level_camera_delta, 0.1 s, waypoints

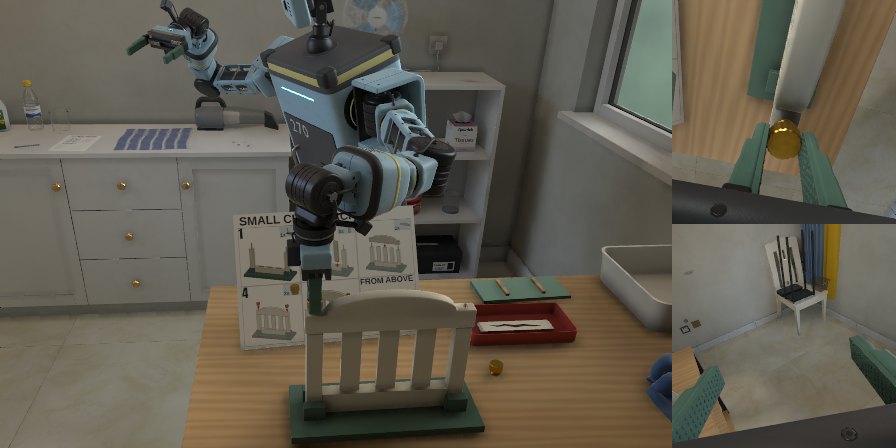R -496 273 1587, -40 29 -87, -92 -9 39, 110. L -24 549 833, 1 100 0, 11 0 -99, 27. Base. Camera 812, 1 43 90, 100 -3 0

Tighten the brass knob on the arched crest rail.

R500499500500500500500 L502499500501607499489 B500500500
